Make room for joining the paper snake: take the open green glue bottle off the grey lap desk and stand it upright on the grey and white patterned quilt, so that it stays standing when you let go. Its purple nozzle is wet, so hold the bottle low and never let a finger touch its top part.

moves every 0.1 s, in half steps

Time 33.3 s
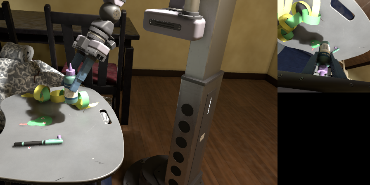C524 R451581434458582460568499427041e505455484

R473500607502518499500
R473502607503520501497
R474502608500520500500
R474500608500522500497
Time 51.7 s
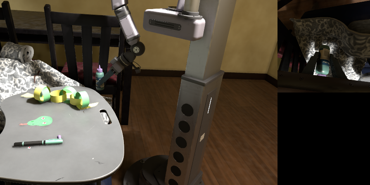C524 R461627550433573512482500402041e481505552

R513568531502510506500
R511548521502508504500
R507524512
hold
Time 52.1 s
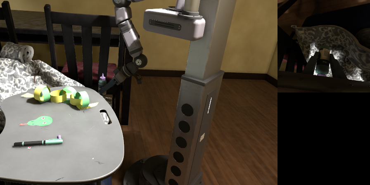C524 R463638555431570517476500403041e485518556

hold
hold
R498524501
R498548501499500498500
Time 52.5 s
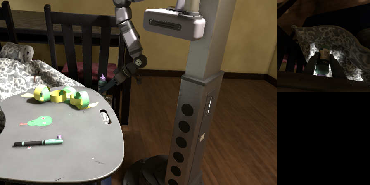C524 R463640555431570517476500403041e486519556

R498562501
R498560501
R500548500
R500532500
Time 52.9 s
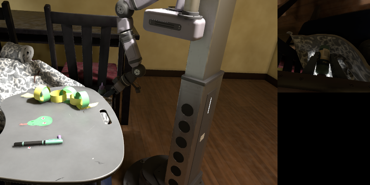C524 R463652555431571516476500403041e489530554

R500524500
R500520500
R502512499
hold
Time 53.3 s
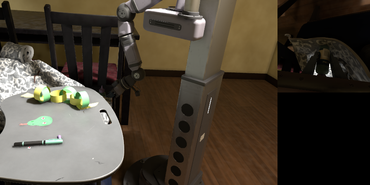C524 R463656555431570517476500403041e491533553

hold
R502506499501500497531
hold
hold
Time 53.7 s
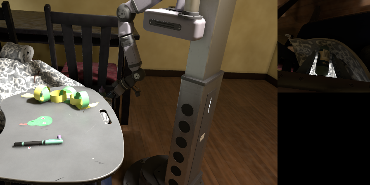C524 R463657555431571517476500403072e491533553

hold
R504488498
R512472497
R522454495
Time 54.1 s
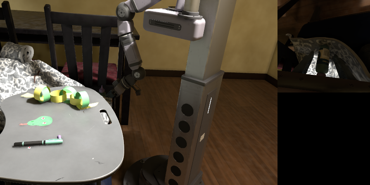C524 R464654555432571517476501403072e490531553

R530436494
R536420492
R539408490
R541406489
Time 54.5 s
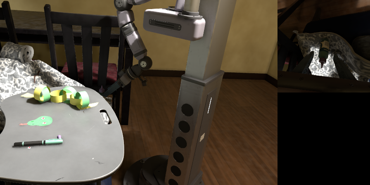C524 R470640553432571517476501403072e487520558

R544406490
R537416491
R527436493
R516462496
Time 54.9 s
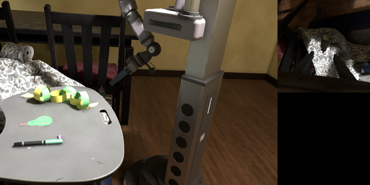C524 R479620551432571517476501403072e487510563

R506482500
hold
hold
hold
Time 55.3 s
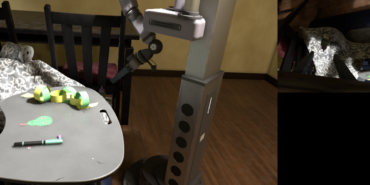C524 R480618551432571517476501403072e487509564

hold
hold
hold
hold
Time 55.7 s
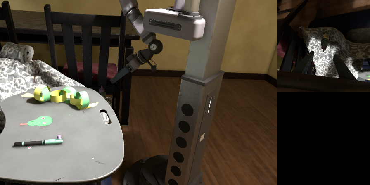C524 R480618551432571517476501403072e487509564

hold
hold
hold
hold
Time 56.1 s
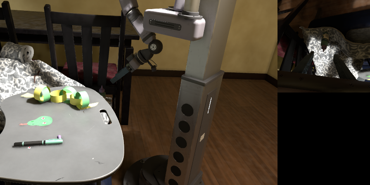C524 R480618551432571517476501403072e487509564

done
